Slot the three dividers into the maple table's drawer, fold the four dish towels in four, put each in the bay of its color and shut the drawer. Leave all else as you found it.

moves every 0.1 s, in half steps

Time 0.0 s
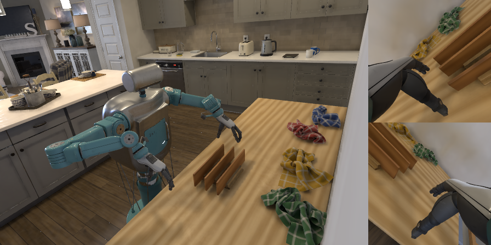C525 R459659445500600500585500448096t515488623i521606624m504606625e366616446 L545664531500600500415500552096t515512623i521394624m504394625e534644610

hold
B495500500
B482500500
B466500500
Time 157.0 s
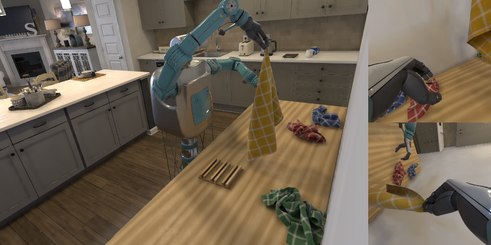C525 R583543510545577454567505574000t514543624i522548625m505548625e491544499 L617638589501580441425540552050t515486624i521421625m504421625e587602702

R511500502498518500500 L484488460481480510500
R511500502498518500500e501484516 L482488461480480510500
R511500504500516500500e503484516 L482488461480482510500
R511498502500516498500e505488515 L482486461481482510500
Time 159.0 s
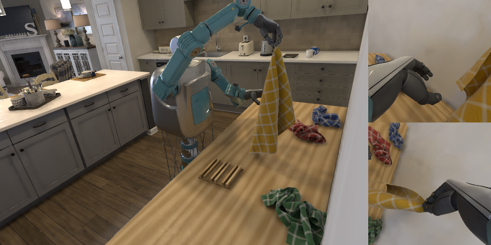C525 R594543511508576436598505519000t514544624i522548625m505548625e505535522 L600622545534529411406512468050t515486624i521421625m504421625e579651638

R511500502500516500500 L482488461481482510500
R511500502500516500500 L483488463483484507500
R509500502500512500500 L487490472487488507500
R504500501500508498500 L491494483493494503500
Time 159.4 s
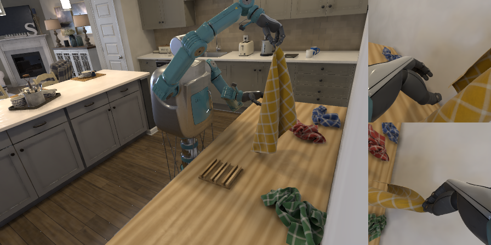C525 R596543512501577436599506509000t514544624i522548625m505548625e510536527 L597620538542521412410502457050t515486624i521421625m504421625e572652625

R502498500
L500500498
L500500500500500500500
hold
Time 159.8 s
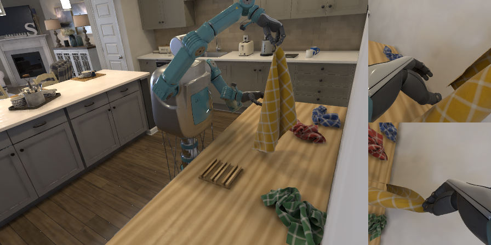C525 R596543512500576436600505507000t514544624i522548625m505548625e510536528 L596619537544520412410501456050t515486624i521421625m504421625e571652624

hold
hold
hold
hold
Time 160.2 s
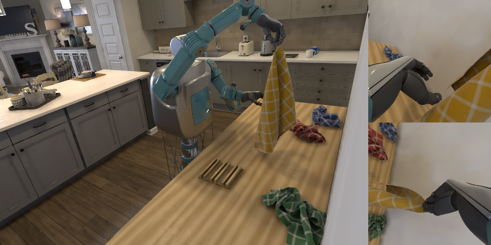C525 R596543512501576435600505507000t514544624i522548625m505548625e510536528 L596619537544520412410501456050t515486624i521421625m504421625e571652624

hold
hold
hold
hold
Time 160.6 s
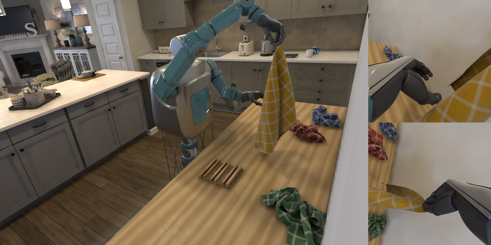C525 R596543512501576435600505507000t514544624i522548625m505548625e510536528 L596619537543520412410501456050t515486624i521421625m504421625e571652624

hold
hold
hold
hold
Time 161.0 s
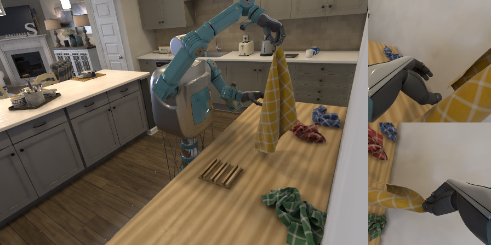C525 R596543512501576435600505507000t514544624i522548625m505548625e510536528 L596619537544520412410501456050t515486624i521421625m504421625e571652624

hold
hold
hold
hold
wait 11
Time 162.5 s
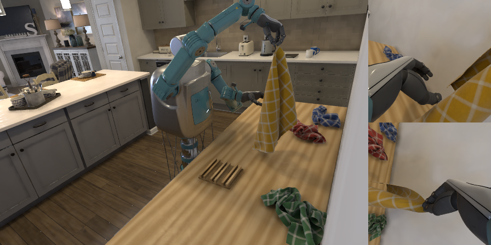C525 R596543512501576435600505507000t514544624i522548625m505548625e510536528 L596619537544520412410501456050t515486624i521421625m504421625e571652624

L504498497t500495500i500504500m500505500
L507496495t500494500i500505500
L510494490i500505500m500505500
L513492485t500496500i500504500m500503500e510488488
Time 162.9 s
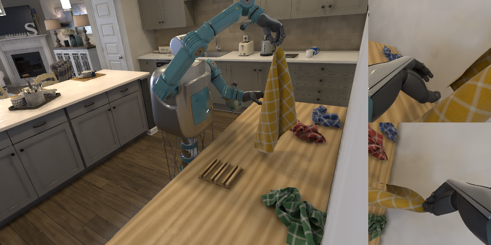C525 R596543512501576435600505507000t514544624i522548625m505548625e510536528 L598618535543520412410501456040t515481624i521426625m504426625e571651623

L517490483i500502500e512486486
L519490480t500500501e509488484
L519490480t500499500i500501500m500502500e505488485
L517490483t500494499i500505499m500503499e505488485
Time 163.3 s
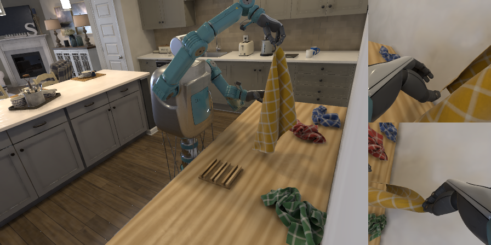C525 R596543512501576435600505507000t514544624i522548625m505548625e510536528 L601616531544520412410501456036t515479624i521428625m504428625e573649620

L515492481t500499500i500501500m501500500e504488487
L514496479i500499500m500499500e503490485
L514498477e503490485
R500500500500500502500 L514502477e501490485
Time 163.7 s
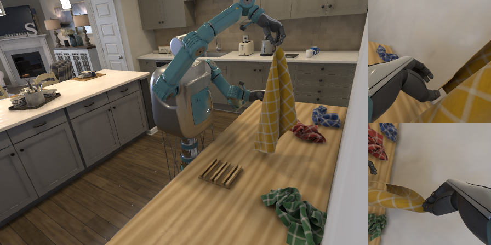C525 R596543512500576436600505507000t514544624i522548625m505548625e510537528 L604615526544520412410500456035t515478625i521428625m504428625e574647616

L514500477e499490486
L512502477e499490486
L512502475e501490485
L510502478
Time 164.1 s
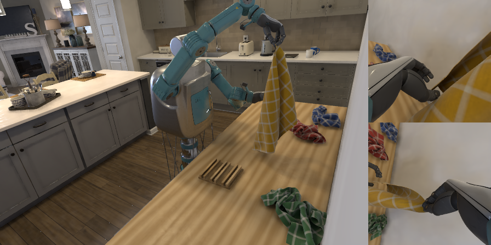C525 R596543512500577436600506507000t514544624i522548625m505548625e511537528 L607616521544520412410501456036t515478625i521428625m504428625e574644613

L507500484
L504500491
L503500495
hold
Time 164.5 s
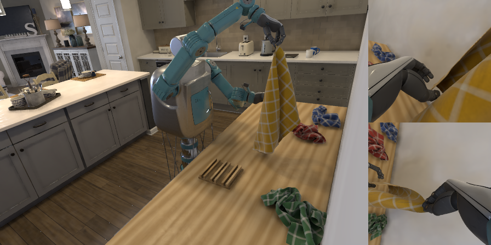C525 R596543512500577436600506507000t514544624i522548625m505548625e511537528 L608616519544520412410501456036t515478625i521428625m504428625e574643612

hold
hold
hold
hold
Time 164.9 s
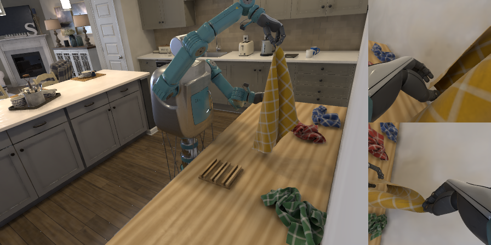C525 R596543512500576436600506507000t514544624i522548625m505548625e511537528 L608616519544520412410501456036t515478625i521428625m504428625e574643612

hold
hold
hold
hold
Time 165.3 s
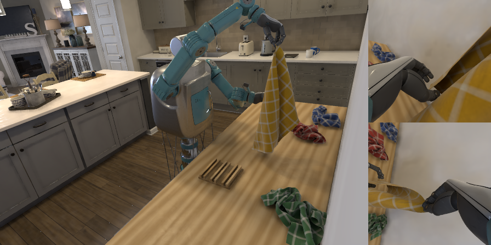C525 R596543512500577436600506507000t514544624i522548625m505548625e511537528 L608616519544520412410501456036t515478625i521428625m504428625e574643612

hold
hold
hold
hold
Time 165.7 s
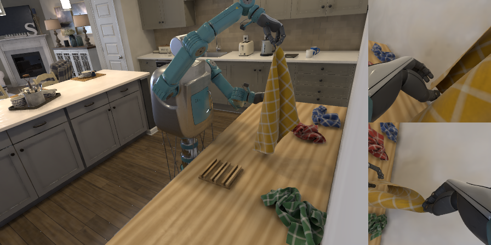C525 R596543512500577436600506507000t514544624i522548625m505548625e511537528 L608616519544520412410501456036t515478625i521428625m504428625e574643612

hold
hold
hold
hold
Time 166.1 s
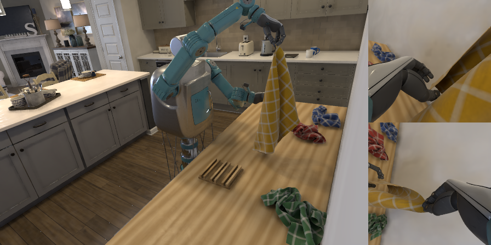C525 R596543512500577436600506507000t514544624i522548625m505548625e511537528 L608616519544520412410501456036t515478625i521428625m504428625e574643612

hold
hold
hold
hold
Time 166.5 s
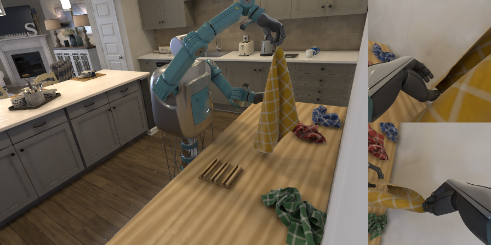C525 R596543512500577436600506507000t514544624i522548625m505548625e511537528 L608616519544520412410501456036t515478625i521428625m504428625e574643612

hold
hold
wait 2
L498500498t500498500m500501500e504496499
L495500497t500494500i500504500m500505500e508492499
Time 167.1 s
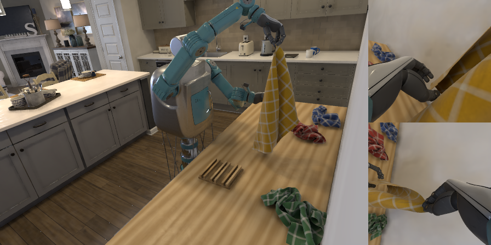C525 R596543512500577436600506507000t514544624i522548625m505548625e511537528 L608616519544520412410501456035t515478625i521428625m504428625e574643612

Le506494499
Lt500495500i500504500m500505500
Lt500495500i500504500m500505500
Lt500495500i500504500m500505500
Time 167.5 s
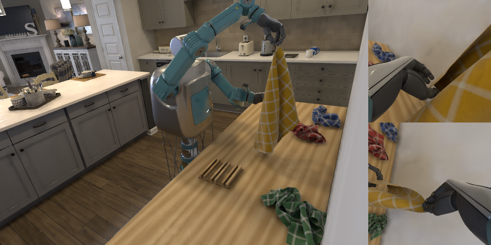C525 R596543512500577436600506507000t514544624i522548625m505548625e511537528 L607616519544520412410500456023t515471625i521433625m504434625e575642612

Lt500496500i500504500m500505500
Lt500495500i500504500m500505500
Lt500495500i500504500m500505500
Lt500495500i500504500m500505500
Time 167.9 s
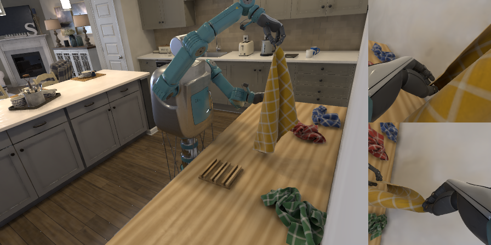C525 R596543512500577436600506507000t514544624i522548625m505548625e511537528 L608616519544520412410501456012t516466625i521438625m504440625e575642612

Lt500495500i500504500m500505500
Lt499495500i500504500m500505500
Lt499495500i500504500m500505500
Lt500495500i500505500m500506500
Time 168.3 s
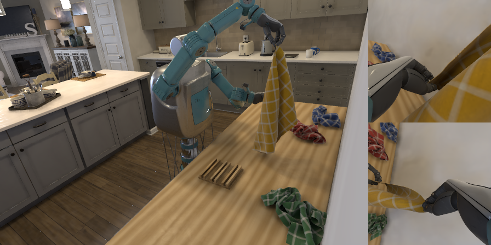C525 R596543512500577436600506507000t514544624i522548625m505548625e511537528 L608616519544520412410501456001t515460625i521442625m504446626e575642612

Lt500494500i500505500m500506500
Li500505500m500506499
Lt500494499i500506500
Lt500498499i500507499
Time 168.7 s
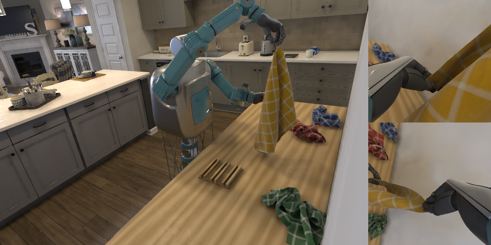C525 R596543512500577436600506507000t514544624i522548625m505548625e511537528 L608616519544520412410501456000t515459626i522445627m503450627e575642612

Li499508498
Lt500486496m501505498
Lt501478494i498510496m501506497
Lt502473491i498513494m501508496
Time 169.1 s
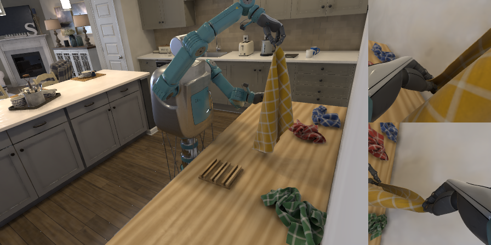C525 R596543512500577436600506507000t514544624i522548625m505548625e511537528 L608616519544520412410501456000t515459626i521447626m504451626e575642612

hold
hold
L498500500
hold
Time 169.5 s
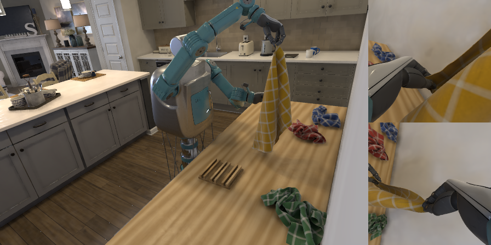C525 R596543512500576436600506507000t514544624i522548625m505548625e511537528 L607616519544520412410501456000t515456625i520445627m503452626e575642612

hold
hold
hold
hold
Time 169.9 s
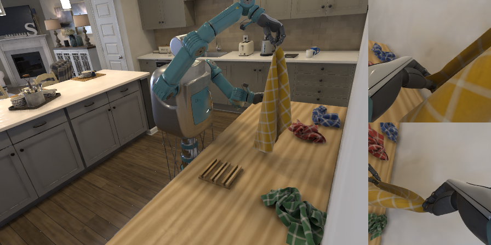C525 R596543512500577436600506507000t514544624i522548625m505548625e511537528 L607616519543520412410501456000t515456625i520445627m503452626e575642612

hold
hold
hold
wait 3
R498502498500498498500 L503496504502500500500
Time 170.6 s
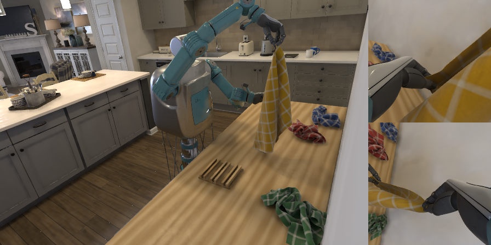C525 R596543512500576436600506507000t514544624i522548625m505548625e511537528 L607616519543520412410501456000t515456625i520445627m503452626e575642612

R495502497500496498500 L506492509507502497500
R493502493502492500500 L509484517513506493500
R492502491502488500500 L513478524519508490500
R492504489502486498500 L515472528524510487500e539480525
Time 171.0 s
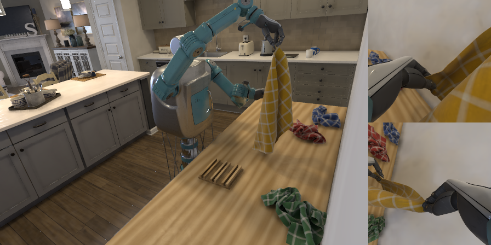C525 R595544510505577436599505514000t514544624i522548625m505548625e507536524 L610612523541527413409510460000t515456625i520445627m503452626e578641614

R488506488502486498500 L517470527526512487500e544476526
R487506486502486498500e471498465 L518468529526512487500e540474527
R488504488502484498500e472498469 L518468529524510487500e538474527
R488504488502484498500 L516466532524510487500
